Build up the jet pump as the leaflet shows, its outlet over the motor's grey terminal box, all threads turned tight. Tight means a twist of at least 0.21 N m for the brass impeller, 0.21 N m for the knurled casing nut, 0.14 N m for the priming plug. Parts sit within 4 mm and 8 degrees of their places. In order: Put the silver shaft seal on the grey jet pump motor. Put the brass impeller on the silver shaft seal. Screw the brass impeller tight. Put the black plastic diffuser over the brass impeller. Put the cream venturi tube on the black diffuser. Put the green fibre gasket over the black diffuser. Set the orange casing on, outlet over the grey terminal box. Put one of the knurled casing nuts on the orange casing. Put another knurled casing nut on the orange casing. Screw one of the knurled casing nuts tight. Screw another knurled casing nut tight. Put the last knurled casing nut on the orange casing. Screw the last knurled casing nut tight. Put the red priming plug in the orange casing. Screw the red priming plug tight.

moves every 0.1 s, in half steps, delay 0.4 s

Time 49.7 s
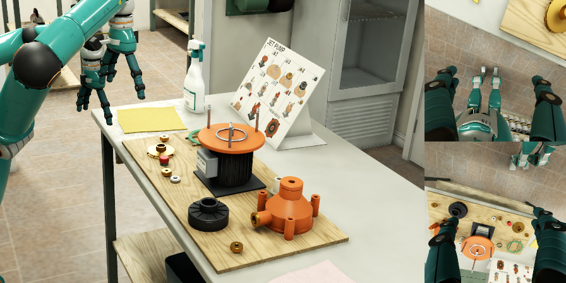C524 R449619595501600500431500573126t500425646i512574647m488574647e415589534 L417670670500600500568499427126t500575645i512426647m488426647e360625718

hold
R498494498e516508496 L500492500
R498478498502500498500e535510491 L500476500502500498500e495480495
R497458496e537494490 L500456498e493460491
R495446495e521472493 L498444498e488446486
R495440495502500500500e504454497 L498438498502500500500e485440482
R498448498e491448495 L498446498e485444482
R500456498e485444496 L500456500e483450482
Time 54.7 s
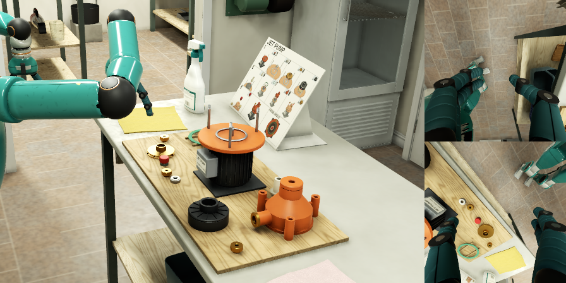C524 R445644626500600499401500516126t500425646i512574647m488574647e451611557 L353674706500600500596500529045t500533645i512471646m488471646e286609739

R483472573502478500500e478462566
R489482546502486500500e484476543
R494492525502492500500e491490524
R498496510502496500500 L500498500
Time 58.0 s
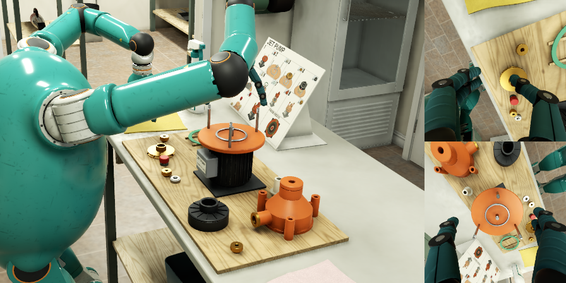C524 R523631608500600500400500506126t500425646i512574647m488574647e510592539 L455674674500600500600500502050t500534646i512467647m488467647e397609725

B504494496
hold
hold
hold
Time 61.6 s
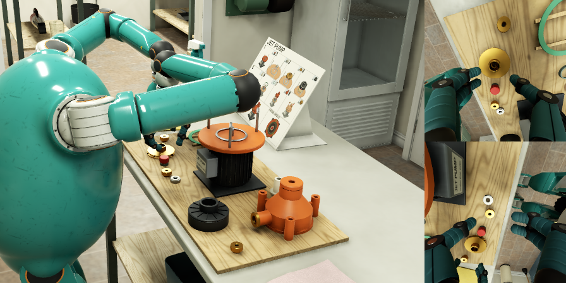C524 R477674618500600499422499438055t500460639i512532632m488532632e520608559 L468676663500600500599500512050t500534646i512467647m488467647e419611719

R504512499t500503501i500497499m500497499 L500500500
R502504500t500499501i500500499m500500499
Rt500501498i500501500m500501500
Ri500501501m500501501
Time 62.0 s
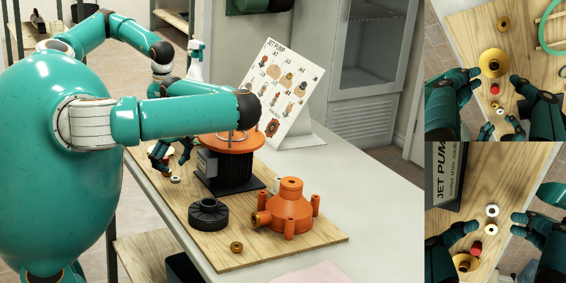C524 R480688619500600500430500428049t500466631i512531631m488531631e521619558 L468676663500600500599500512050t500534646i512467647m488467647e419611719

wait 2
R504510501t500499501
R506522501t500506498i500494498m500494498
R506534501t500504500i500496500m500496500
R506538501t500506498i500494498m500494498
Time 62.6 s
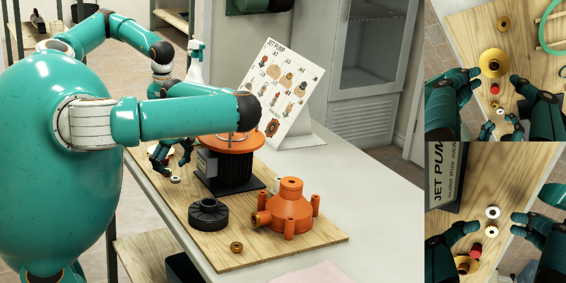C524 R480689619500600500431500428047t500468629i512531631m488531631e521620558 L468676663500600500599500512050t500534646i512467647m488467647e419611719

R506534501t500511496i500490497m500490497
R504524501t500499501i500500501m500500501
R502514500
hold
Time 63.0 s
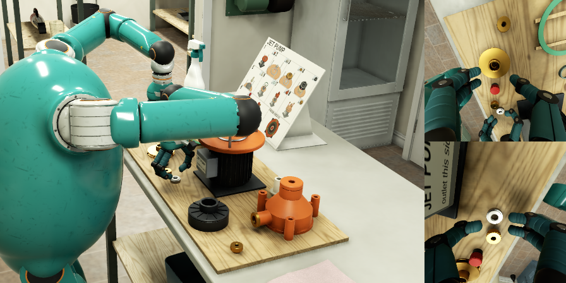C524 R482695619500600500430500428039t500472629i512528630m488528630e521623558 L468676663500600500599500512050t500534646i512467647m488467647e419611719

Ri500503501m500503501
Ri500503501m500503501
Rt500504501i500497501m500497501
Rt500506501i500496501m500496501
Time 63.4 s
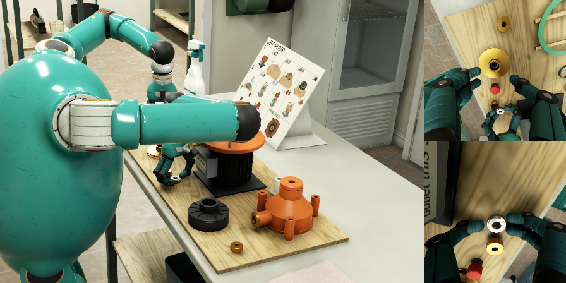C524 R482699619500600500431500428034t500473629i512525630m488525630e521626557 L468676663500600500599500512050t500534646i512467647m488467647e419611719

R500500500500498500500
Rt500504500i500495500m500495500
Rt500503500i500495500m500495500
Ri500495500m500495500
Rt500503500i500495500m500495500
R500502498500498500500t500500499i500499499m500499499
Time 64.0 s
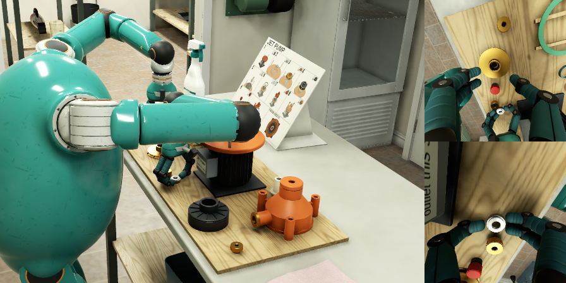C524 R482699619500600500431500428029t500477630i512523631m488523631e521626557 L468676663500600500599500512050t500534646i512467647m488467647e419611719

Rt500503497i500497498m500497498
Rt500506496i500495497m500495497
hold
Rt500508497i500493498m500494498
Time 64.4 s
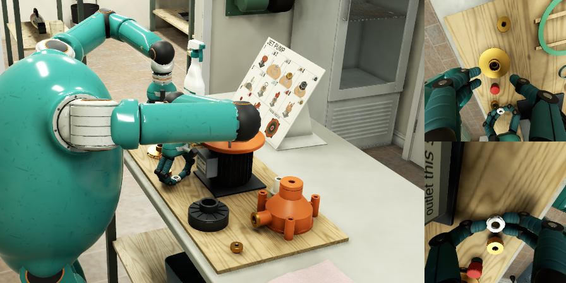C524 R482699619500600500431500428023t500478630i512519631m488518631e521626557 L468676663500600500599500512050t500534646i512467647m488467647e419611719

R500498500500498500500
R498492500t500507498
R494482501i500493497m500493497
R494478499
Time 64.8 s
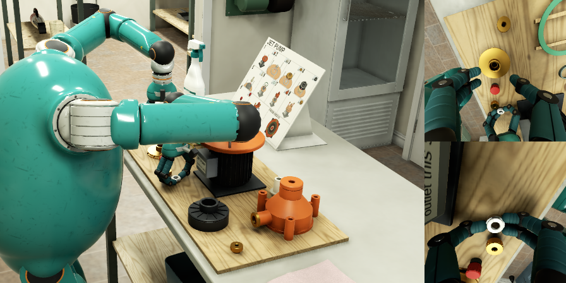C524 R482699619500600500432500427022t500479628i512518630m488518630e521626557 L468676663500600500599500512050t500534646i512467647m488467647e419611719

R494476499
R494472499
R494462501
R492436499
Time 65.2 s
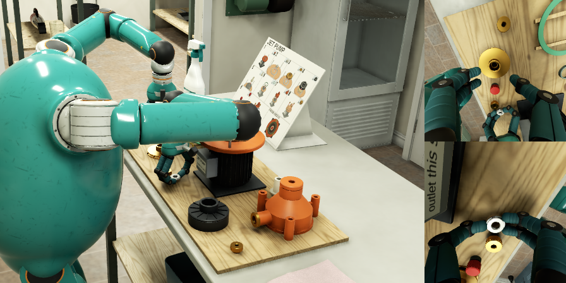C524 R482697619500600500432500426021t500480629i512518631m488518631e521625557 L468676663500600500599500512050t500534646i512467647m488467647e419611719

R490406500
R488386498e494426501
R486378498e490420502
R486372500e486422500
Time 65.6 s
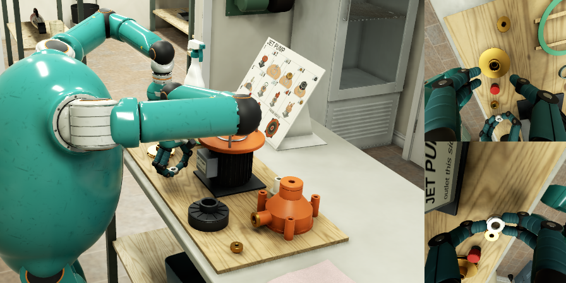C524 R480691619500600500432500426021t500480629i512518631m488518631e521621558 L468676663500600500599500512050t500534646i512467647m488467647e419611719

R486372500e482426501
R486372500e480428501
R486374498e476430502
R486372498e472430500
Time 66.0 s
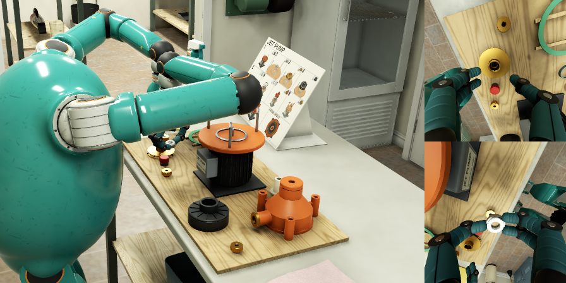C524 R478668618500600501432501426021t500479629i512518631m488518631e520607557 L468676663500600500599500512050t500534646i512467647m488467647e419611719

R488372500498504500500e468432501
R497378496498514500500e467434495
R510390488498530500500e464424475
R539440480500556500500e480444448
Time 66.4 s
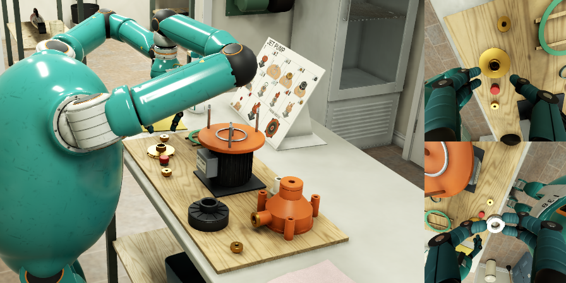C524 R474640618500600500432500426021t500479629i512518631m488518631e516591557 L468677663500600500599500512050t500534646i512467647m488467647e419611719

R566494472500580500500e501478437
R582530467500592498500e514504435
R587548473500592498500e517514441
R594558490500588498500t500506498i500492496e518522461
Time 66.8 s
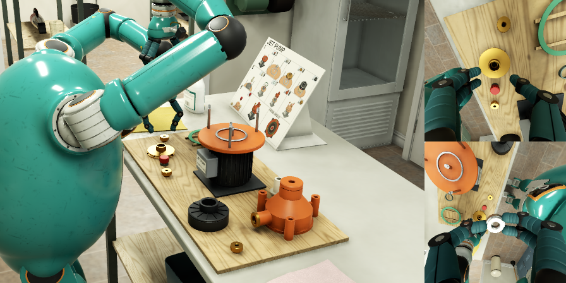C524 R474613617500600500425500434021t500479629i512518631m488518631e509575555 L468676663500600500599500511050t500534646i512467647m488467647e419611719

R600564509500584500500e518526483
R600566531500570500500
R596566546500556498500
R584580550500544498500
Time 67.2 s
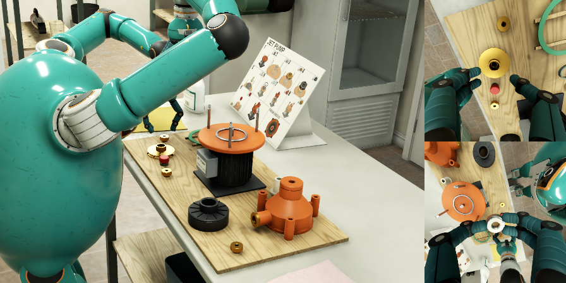C524 R490617611500600500400500492021t500479629i512518631m488518631e510574541 L469676663500600500599500511050t500534646i512467647m488467647e419611719

R567590542502534498500
R538588525502518498500
R513576508502506498500
R500552502
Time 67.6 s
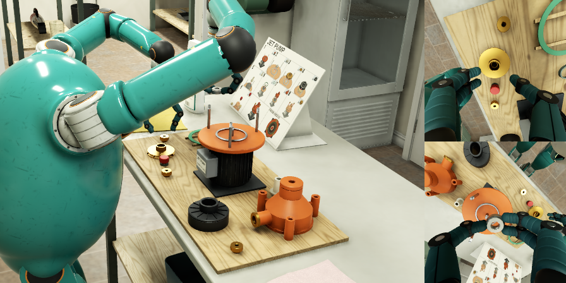C524 R511631616499600499410500544021t500479629i512518631m488517631e514581543 L468676663500600500599500512050t500534646i512467647m488467647e419611719

R496528501
R498512502
hold
R500500500
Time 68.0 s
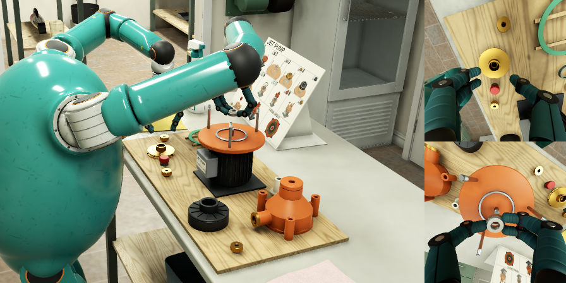C524 R521649621500600500419500559021t500479629i512518631m488517631e518591548 L469676663500600500599500512050t500534646i512467647m488467647e419611719

hold
hold
hold
R498516502
